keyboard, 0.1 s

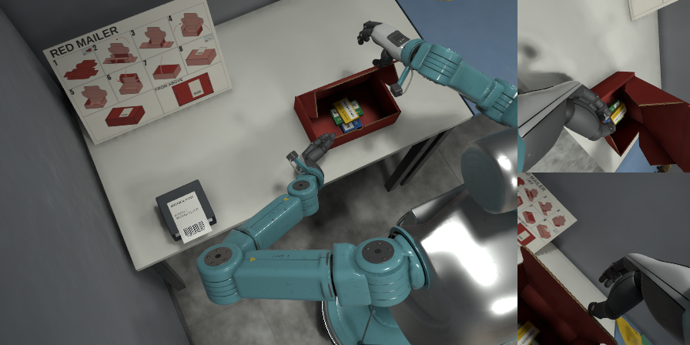R 267 1068 697, -19 94 29, -51 -34 79, 44, tips 15 17 124, 21 77 126, 5 76 125. L 181 1228 540, 64 0 77, 34 -90 -28, 14, tips 15 -32 124, 21 -61 125, 4 -61 125. Base. Camera 2122, 0 94 34, 100 0 0

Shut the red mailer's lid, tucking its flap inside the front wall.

L> w1 i1 e2 j4
